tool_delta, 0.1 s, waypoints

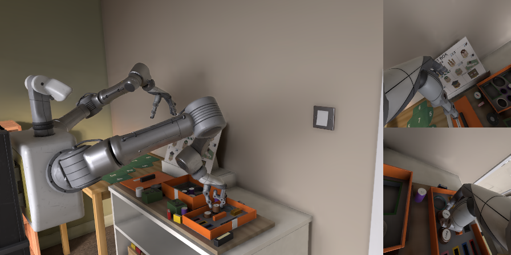R 75 596 1257, 0 100 0, 100 0 7, 14, tips 15 31 134, 16 72 135, 7 49 67, -12 47 60. L -146 276 1597, 0 100 0, -79 0 -61, 104, tips 9 10 133, 25 -112 135, 6 -113 135, -11 -113 131. Base. Camera 665, -1 21 98, 100 4 0

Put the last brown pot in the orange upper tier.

R500499502500500500487t501516496i502484496m500499501r500500500 L499500500500500500500 B500500500
